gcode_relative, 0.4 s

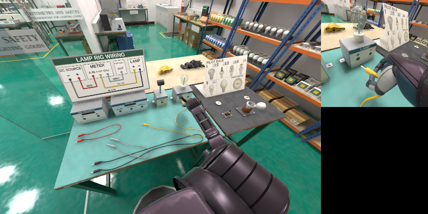R 450 -491 888, 50 8 -86, 17 -99 1, 1, tips 19 29 89, 15 48 91, 5 38 53, -8 36 47, -18 35 42. Base. Camera 115 -49 1441, 56 -39 -74, -57 -82 0

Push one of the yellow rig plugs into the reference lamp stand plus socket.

G91 G1 X5.4 Y-12.7 Z-8.6 A-0.7 B1.8 C-15.8 S0.0
M100 (thumb) -0.5 -2.1 1.8
M100 (index) 0.0 1.2 1.1
